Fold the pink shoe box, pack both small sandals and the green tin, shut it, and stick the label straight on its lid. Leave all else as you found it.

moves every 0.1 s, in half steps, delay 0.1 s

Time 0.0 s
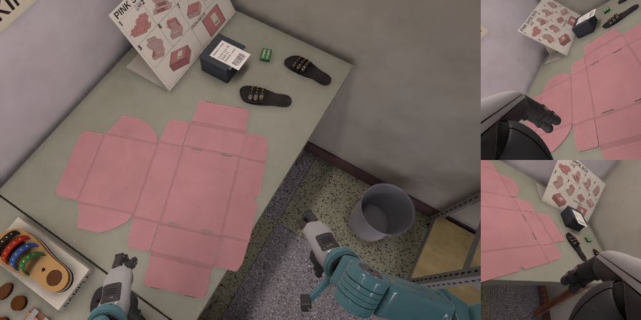C567 R538699283500600500475500597096t515488623i521606624m504606625e607683241 L443698261500600500524500403096t515512623i521394624m504394625e390670198

hold
B501498502
B503492507
B507485515
B511477522
B514470529
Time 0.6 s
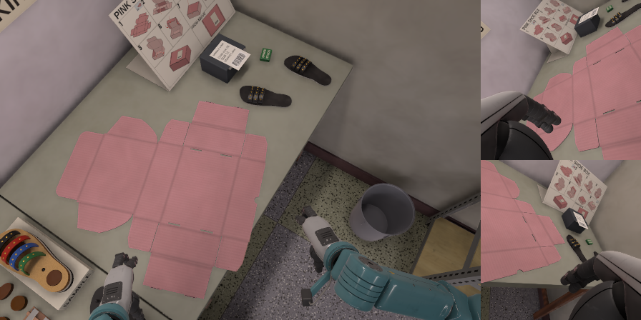C567 R538699288500600500471500596096t515488623i521606624m504606625e609683249 L444698262500600500528500404096t515512623i521394624m504394625e394670197

B518463535
B521457541
B523452547
B526448551
B528444554
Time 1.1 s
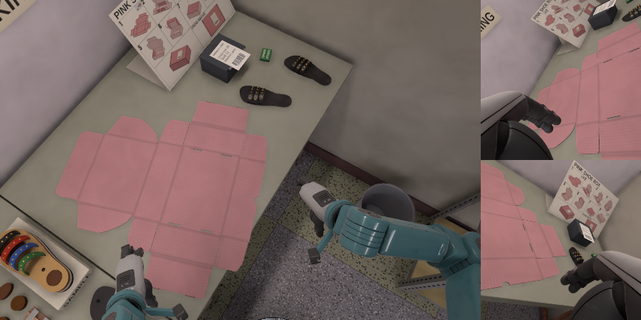C567 R538699309500600500456500590096t515488623i521606624m504606625e614683282 L449698268500600500544500410096t515512623i521394624m504394625e410670196

B530442557
B531440560
B531438561
B531438561
B531439560
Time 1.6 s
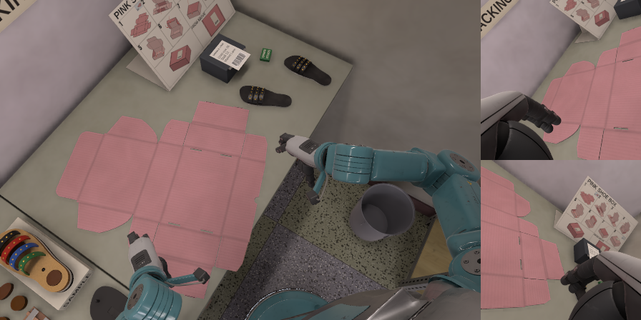C567 R531699338500600500437500578096t515488623i521606624m504606625e612683328 L455698278500600500563500422096t515512623i521394624m504394625e433670198

B531441558
B529443556
B527446552
B524451548
B522456544
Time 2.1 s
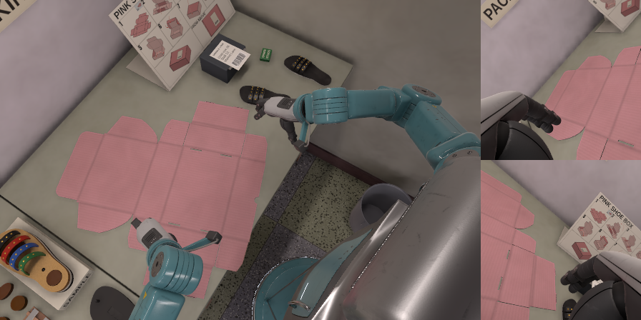C567 R520700362500600500422500563096t515488623i521606624m504606625e601683369 L457698288500600500578500437096t515512623i521394624m504394625e452670205

B519461538
B516467532
B512474525
B508481518
B505489511
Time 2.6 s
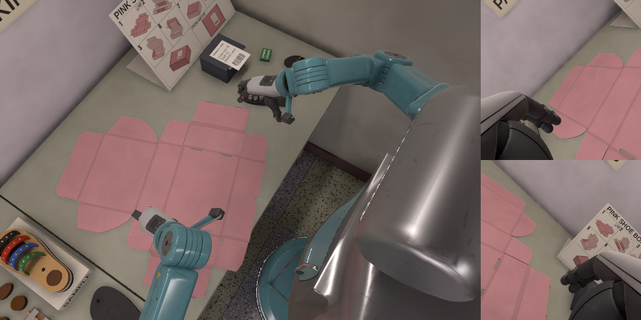C567 R511700374500600500416500554096t515488623i521606624m504606625e592683388 L457698293500600500584500446096t515512623i521394624m504394625e461670210

hold
hold
hold
hold
hold
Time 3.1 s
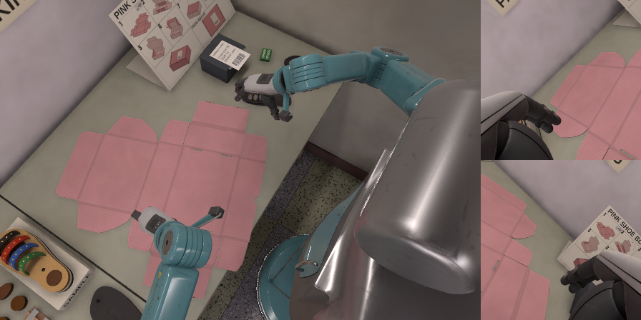C567 R510699374500600500415500553096t515488623i521606624m504606625e590683391 L457698293500600500585500447096t515512623i521394624m504394625e463670211

hold
hold
R500502500 L500502500
R500512500e496520496 L500512500e505530506
R500530500e493544493 L500530500e509562510
R497546500e492560491 L499546501e511582515
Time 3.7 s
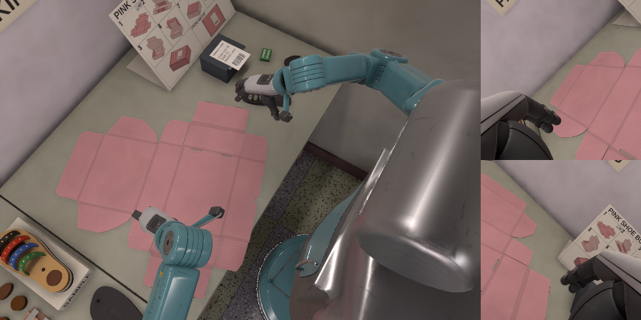C567 R511703374500600500415500553096t515488623i521606624m504606625e590688391 L457701293500600500585500447096t515512623i521394624m504394625e464676211

R499552501e495564491 L499552501e512586513
R500552500e496564493 L500554500e511584512
R500548500e493562493 L500550500e509578513
R500542500e490558495 L500542500e506574516
R500530500e485554498 L500528500e503570521
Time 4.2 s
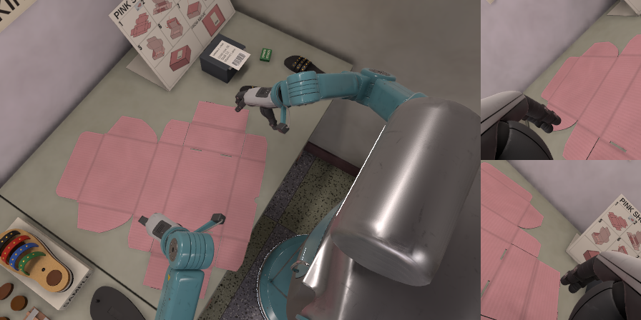C567 R510715374500600500415500553096t515488623i521606624m504606625e589701389 L457714293500600500585500447096t515512623i521394624m504394625e466694214

R501512499e486536496 L501512499e506550522
Re492514497 Le506522513
hold
hold
hold
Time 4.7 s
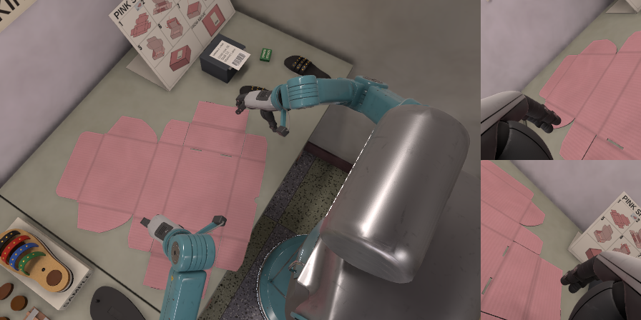C567 R510717374500600500415500553096t515488623i521606624m504606625e586709388 L457716293500600500585500447096t515512623i521394624m504394625e467705217

R462514518502492509500t500502501i500498501m500498500 L469520487505494512500t500498501i500502501m500502500
R425524536505484517500t500507501i500493501m500492500 L439536474512486525500t500493501i500507501m500508500
R407528544508480520500t500511501i500489501m500488500 L425546468514484530500t500489501i500511501m500512500
R407528544509480522500t500512500i500487500m500488500 L426546470514484530500t500488500i500513500m500512500
R409528545507480523500t500512500i500489500m500488500 L429546470514484530500t500488500i500511500m500512500
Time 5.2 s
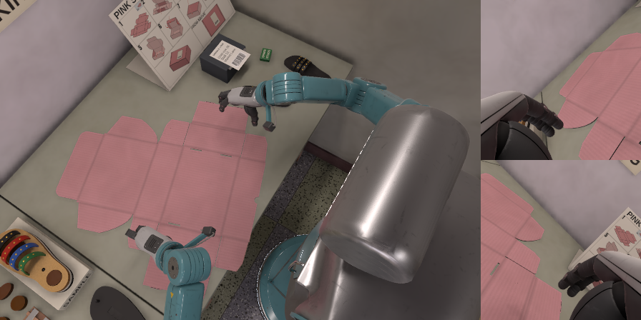C567 R495722381489599503410489543084t515497624i521596626m504597625e586709388 L445723288483598507588518456084t515503624i521404626m504403625e471705207

R407528547507480523500t500512500i500489500m500488500 L426546470515484532500t500488500i500511500m500512500
R406530545507478523500t500514500i500488500m500488500 L426546470515484532500t500486500i500512500m500512500
R406530545509480524500t500513500i500489500m500488500 L431544471513484529500t500487500i500511500m500512500e525506474
R409528545509480524500t500503500i500498500m500499500 L457528482508490517500t500497500i500502500m500501500e513504488
R409528545507480523500t501515498i500491499m500495499 Lt501485498i500509499m500505499
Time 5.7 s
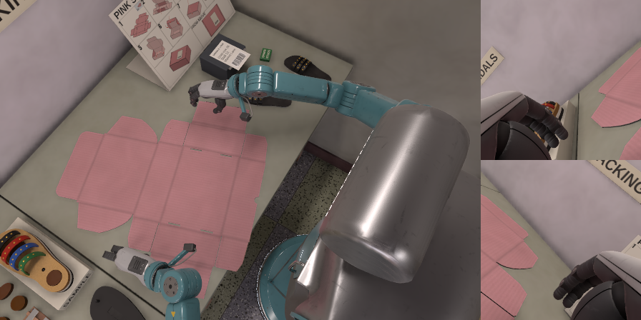C567 R470729393469595506408469525047t515516624i521578626m504578625e579710386 L425734281457589514585545472047t515484624i521422626m504422625e479707195

R407530544507478523500t500501500i500496500m500496500 Lt500499500i500504500m500504500
R412528542507480523500t500502500 Lt499498500
R443516530t500505500i500495500m500498500 Lt500495500i500505500m500502500
R480506513503498506500t501520495i500487497m500495498 Lt501480495i500513497m500505498
Rt500499500i500501500m500499500 Lt500501500i500499500m500501500
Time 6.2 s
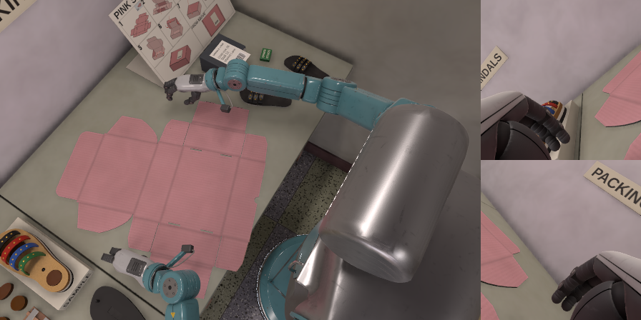C567 R450735403454589505412454510034t516524624i521571625m504575625e565705385 L424735281456589514584546472034t515476624i521429625m504426625e480707194

hold
hold
L500500500501500501500e521524505
Le543546515
Le557556524
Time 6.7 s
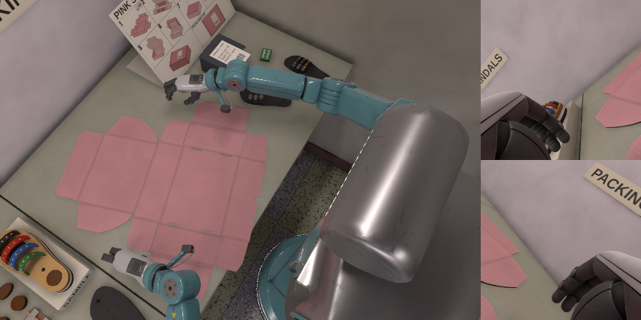C567 R451735403454588505412453510038t515521624i521574625m504574625e565706385 L425735281456588515584547473038t515479624i521426625m504426625e484712195

Le559556530
Le562556538
Le563552545
Le566548551
L500500500e564542558
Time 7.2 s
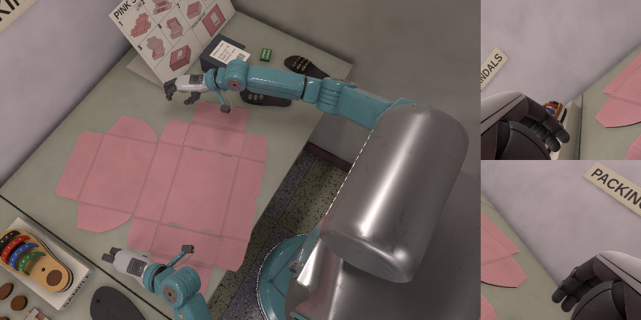C567 R451735403454588505412453510038t515520624i521574625m504574625e565705385 L424735281456588515584547473038t515480624i521426625m504426625e501726205

Le563538564
Le562532568
Le555524566
L500500500e535512544
hold
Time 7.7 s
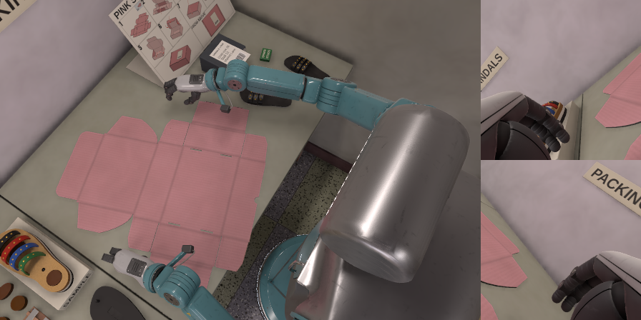C567 R451735403454588505412453510038t515520624i521574625m504574625e565705385 L424735281456588515584547473038t515480624i521426625m504426625e515733221

hold
R499500499
Re496510490
Re493522477
R500500500e489530464
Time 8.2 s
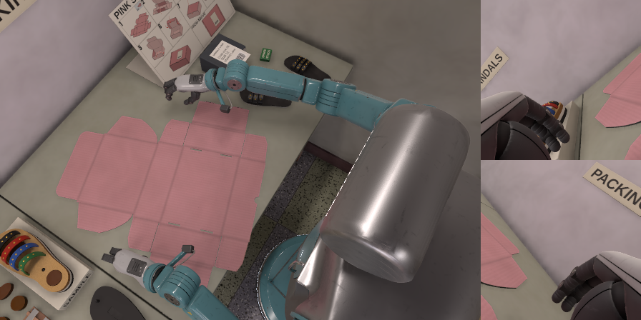C567 R450735403454588505412453510038t515520624i521574625m504574625e564708383 L424735281455588515584547473038t515480624i521426625m504426625e515733221

Re485530460
Re482528457
Re479526457
Re477522454
Re478518458
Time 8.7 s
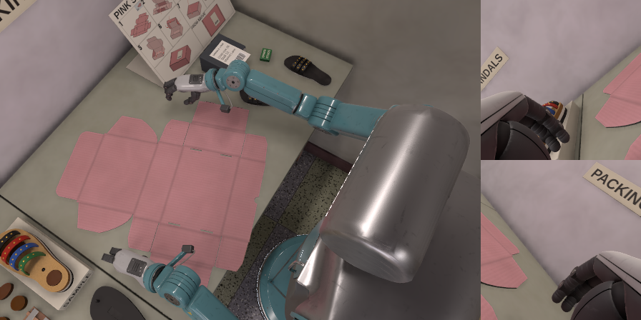C567 R450735403454588505412453510038t515520624i521574625m504574625e560713374 L424735281455588515584547473038t515480624i521426625m504426625e515733221

hold
hold
hold
R494530503e503496506 L493532501e494496481
R489560502e500494506 L486560502e494494476
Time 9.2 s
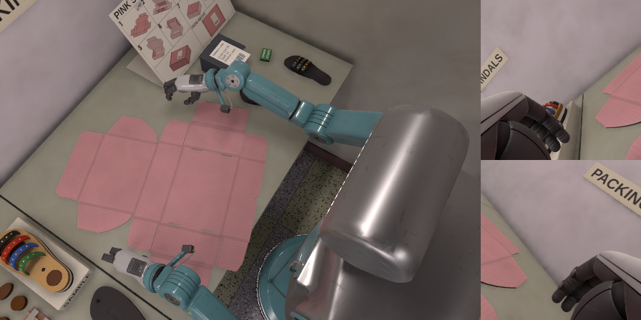C567 R450735403453588505412453510038t515520624i521574625m504574625e557716369 L424735281455588515584547473038t515480624i521426625m504426625e515733221

R490558504 L489560502e501498486
R496538501 L496540501
R500526500501500501500 L500526500
R500522500 L500520500
R500514500 L500512500
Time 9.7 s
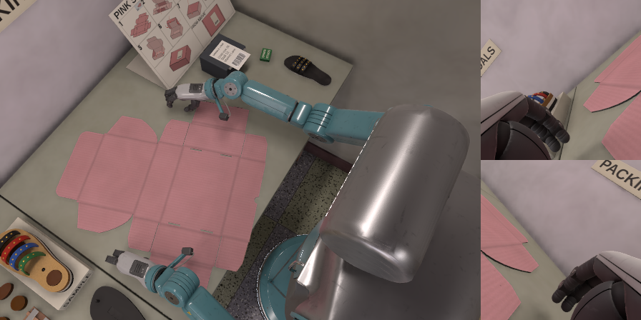C567 R449748403453588506412453509038t515520624i521574625m504574625e557715369 L422748281455588515584547473038t515480624i521426625m504426625e516733218

L500504500
hold
Rt500498501 Lt500502501
R503502500 L499502501499502499500
R521502497500498500500 L501502507500514500500
R543502494500494500500t500497500 L501502516500528500500t500503500
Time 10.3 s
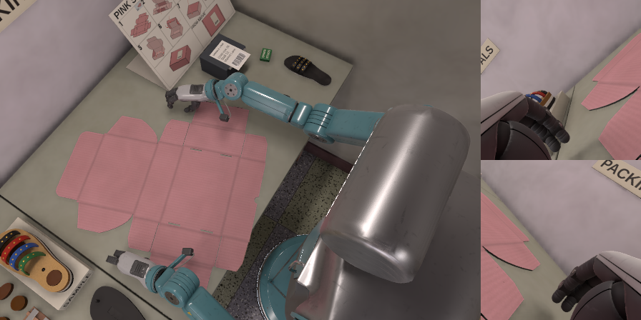C567 R450748403453588505412453509037t515522624i521574625m504574625e558716369 L422748282456588516583547469037t514479624i521426625m504426625e514732216

R551502494500492500500t500496500 L496502522500536500500
R551502497500492500500t500495500 L492502527500538500500
R550504498499492499500 L487504528500538500500t502503500
R550504498499492499500t499493501 L487504528500540500500
R548504497499492499500t499492501 L487504528500540500500t502502501
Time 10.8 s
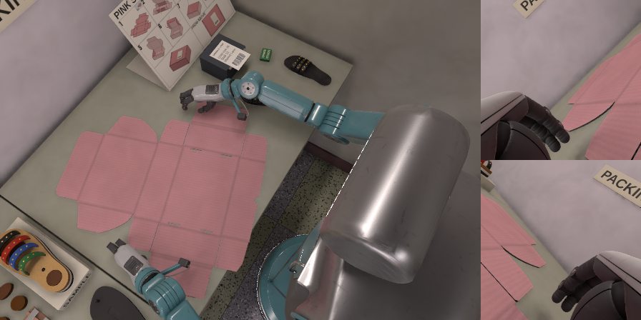C567 R463747402453588502412453503036t515523624i521574625m504574625e571720371 L421748289464588529568547443039t515481624i521426625m504426625e498724203

R548506497500492500500t499492501 L487504528500540500500
R550506498500492500500t499491501 L487504528501540499500
R550506498499492499500 L487504528501540499500
R541506498499492499500t499490501 L489504524501534499500
R534506499499494499500 L491506519500528500500
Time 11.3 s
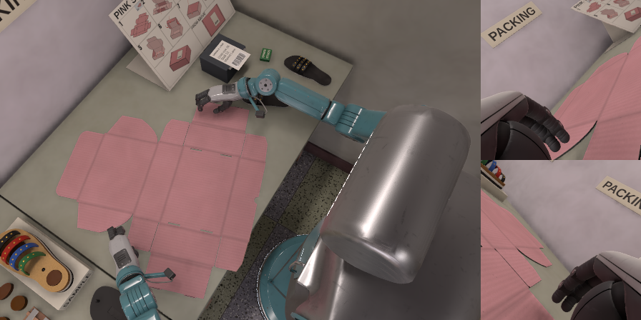C567 R475747401452588499412452497037t515522624i521574625m504574625e582721373 L419747296476589540545546424042t515483625i521426625m504426625e477706197

R531508499499494499500 L492508518500524500500t501499500
R531508496501492499500t500490501 L497508511500522500500t501497500
R532508490501490499500 L506508503501518501500e470456503
R530508486499490499500 L516508497501516501500t500496499e493484495
R531508483499490499500t501490501 L526506493503514500500t500496499e510504488
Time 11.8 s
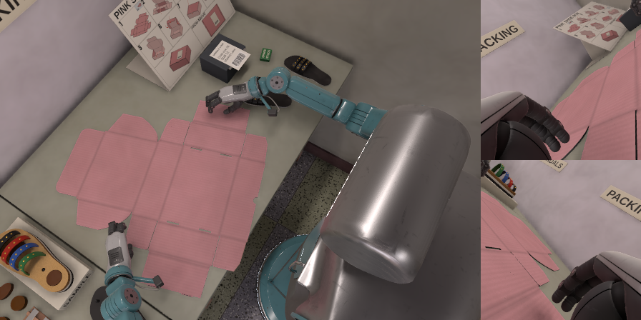C567 R483747399453588496412452491038t514521624i521574625m504574625e590721374 L419748297484589543530546417039t515480624i521426625m504426625e467692198

R522508485499492499500 L524504494e513510488
Rt502489501
L504500502500502500500
Lt501502501
Rt503490501
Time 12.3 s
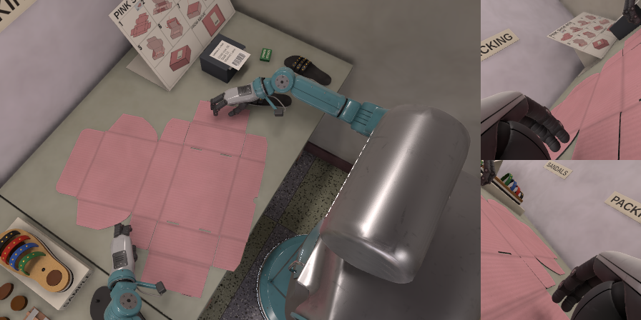C567 R485747397453588494413453488039t514520624i521574625m504574625e592721374 L422748296485588544527547416037t515478624i521426625m504426625e468693196

hold
L501502501
Rt503489501 Lt502502500 B498500500
B488500500
Lt502503500 B473500500
Rt504488501 B458500499
Lt501505501 B450500499
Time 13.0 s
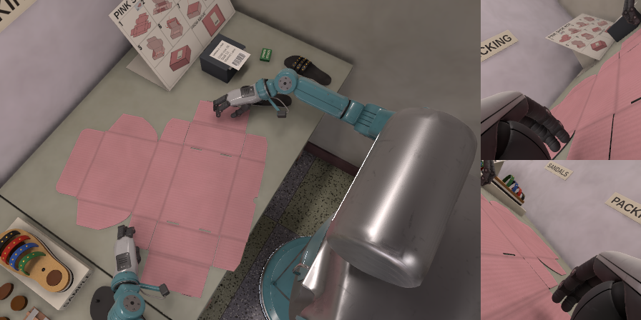C567 R489747395453588494413453488038t514521624i521574625m504574625e597721371 L426748294486588544527547416036t515477624i521426625m504426625e473694193

Lt501505501 B450500500
Rt502489500 Lt502506501 B457500500
Rt501493500 Lt502506501 B470500500
Rt501495500 Lt502506501 B487500500
Rt501496500
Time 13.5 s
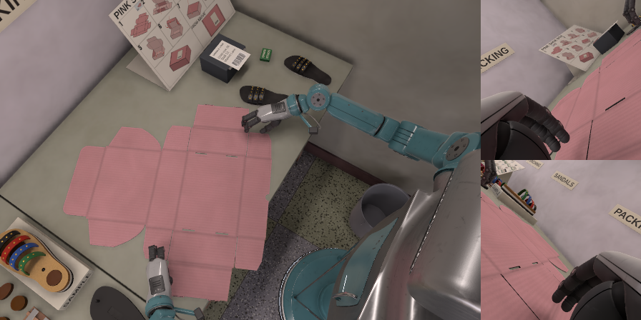C567 R512747381453588494413453488043t516516625i521574625m504574625e618721358 L448747280485588545526547416038t515480624i521426625m504426625e494694180

Rt501497500
Rt499499500
Rt498501500
Rt497502500 Lt500503500
Rt497503500
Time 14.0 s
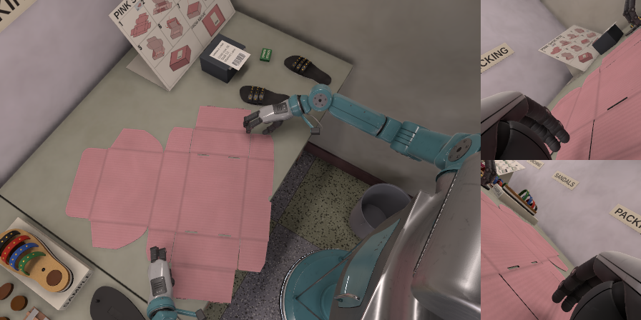C567 R511747382454588494412453489044t517515625i521574625m504574625e618721359 L447747280486588544527547416040t517481625i521426625m504426625e493693180

Rt497503500 Lt499502500
Rt497503500
hold
Rt498501500 Lt498502500
R497502500500500500500 L494502505500500500500
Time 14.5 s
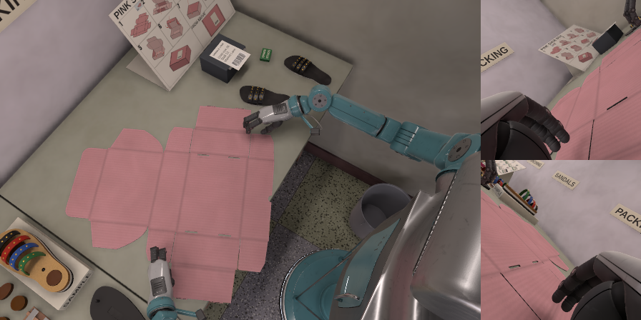C567 R511747381454588494412453488039t515520624i521574625m504574625e618721358 L447748280486589544527546416040t516481625i521426625m504426625e493693180

R493504501 L487504515
R489506499 L478506523t498501500
R492508497 L473508527
R502508490t500499500 L470510527t498501500
R518508481 L468508527
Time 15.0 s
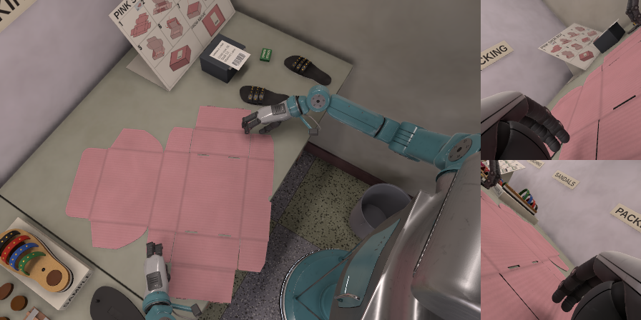C567 R510748381454588494412453489038t513521624i521574625m504574625e617721358 L443748285487589544527546416039t516480624i521426625m504426625e491696187

R531508472t502497500 L465508527
R536506468t504496501 L466508528t497502501
R533504465t505494501 L467508530t496502501
R531506466 L467508532
R531506466t506494501 L469510534t496500500
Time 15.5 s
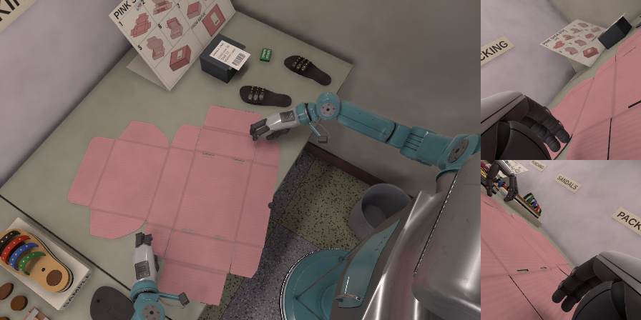C567 R517748375453588495413453488036t512523624i521574625m504574625e625722355 L436748290487589544527546415040t517482625i521426625m504426625e490698195

R530506462t506494501 L470512535t496499500
R529506460t506493501 L471512537t496499500
R527506462 L473510538t497499500
R526508460t505493501 L473510538
R525508459t504493501 L476510538
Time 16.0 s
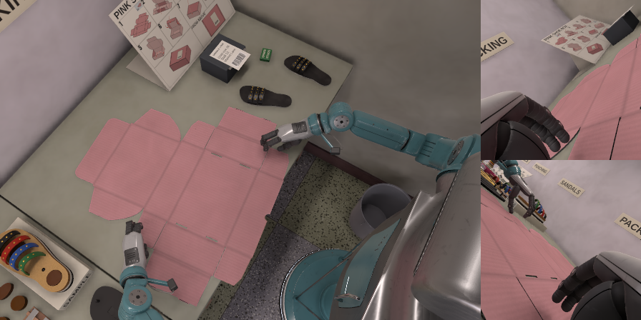C567 R526748365453588495413453488037t515522624i521574625m504574625e637723349 L428748299487589544527546415039t513480624i521426625m504426625e488699211

R517492474t504492501 L480508532t499500500
R498462507499502499500 L491508519
R471448540500506500500t501496500e465498524 L497508508t501501500
R442466558500510500500t497503500e435506527
R423492564500512500500t496505500e417508524 Lt502501500
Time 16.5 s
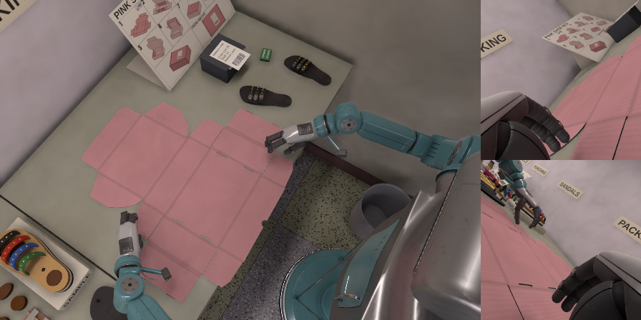C567 R526742364454588495412453490044t519514625i521574625m504574625e636723350 L425748304486589544527546415038t513480624i521426625m504426625e487699217

R418502567500512500500e411504521
R418502567500514500500 Lt502501501
R418502567500514500500 Lt502501501
R415504567501514501500
R415504567501514501500 Lt503501501
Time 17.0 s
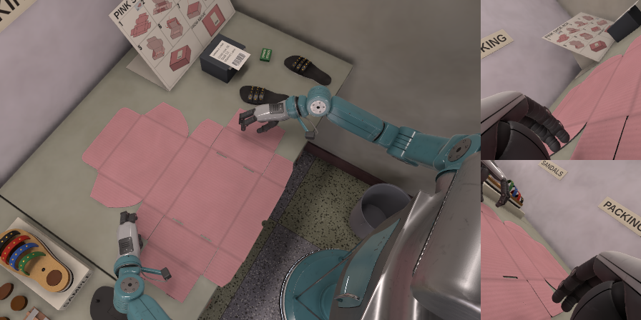C567 R503741383454589500411454501039t515519625i521574625m504574625e608722357 L425748304486589544527546415039t514480624i521426625m504426625e487699217

R418504567500514500500
R418504567500514500500
R432502553501512501500 Lt503501500
R463502528
Lt503501500
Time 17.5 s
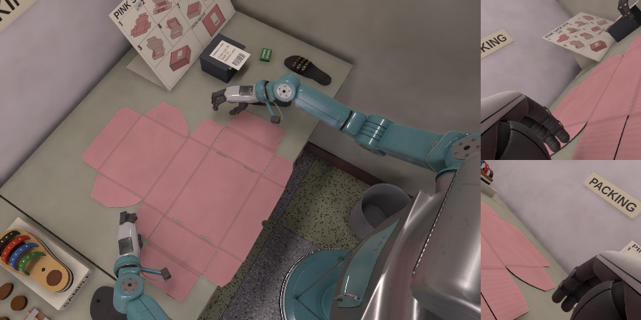C567 R484741399453588505412453511039t515519625i521574625m504574625e589714361 L425748304486589544527546415038t514480624i521426625m504426625e487699217

hold
hold
hold
R499502501 Lt504502500
R497504503
Lt504502501
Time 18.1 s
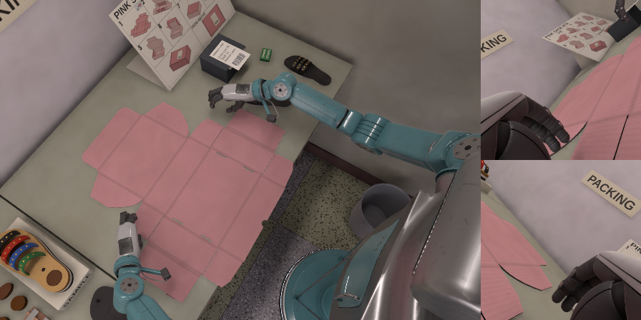C567 R483741399453588506412453511039t515519625i521574625m504574625e589714360 L425748304486589544527546415039t514480624i521426625m504426625e487699217

hold
hold
R494510500500498500500 L499508487501496499500
R490518498500494500500 L496506469501492499500e500500462
R489522497500492500500 L492504456501490501500
R492522497500492500500 L491502454501490501500
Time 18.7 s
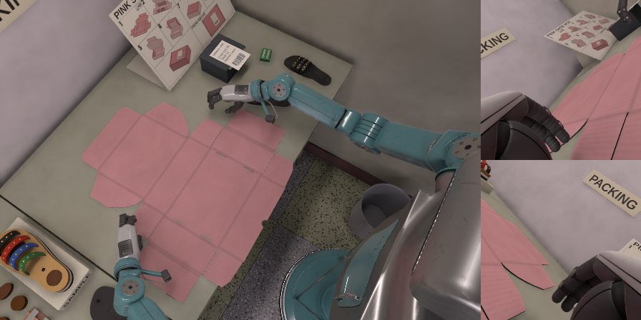C567 R482744399453588505412453509039t515519625i521574625m504574625e586712361 L424748300485589544530546416036t519477625i521426625m504426625e487699211

R494524497500494500500 L493504466t499506500
R502524496500496500500 L498508474t498506500
R519516488500494500500 L512508478t497507500
R536512478500492497500t500499500 L527506479t496508501
R548510473500490497500 L536506478t497509501
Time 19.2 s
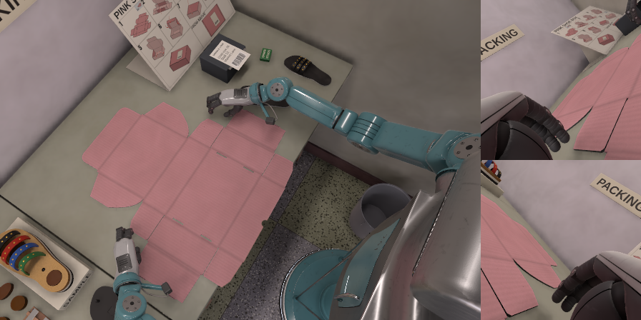C567 R482748398452588502412452504036t515523624i521574625m504574625e586713360 L424748293483588544532547418035t518476624i521426625m504426625e488699205

R550508471499490499500t501494500 L539506478500502500500t498510501
R550506471499492499500t501492500 L539506478t499511501
R551506473500492500500t501491501 L538506479500504500500t500512501
R551506473500490500500t501490501 L539506478
R551506473499490499500t500489501 L539506478t501513501
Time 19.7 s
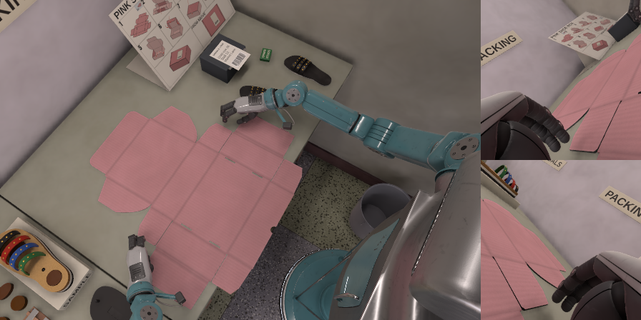C567 R495748390452588499412452496034t515525623i521574625m504574625e602719359 L434748288483588544531547418035t513477624i521426625m504426625e491698191

R551506473499492499500t500488501 L539506478499502499500t502513501e505482463
R548506473499492499500t500487501 L538506479499504499500t502514501
R541506476500492497500 L534506480499504499500
R534506480500492497500t500487502 L529506482499504499500t502513501
R529506484t500487502 L526506481500504500500t502513501
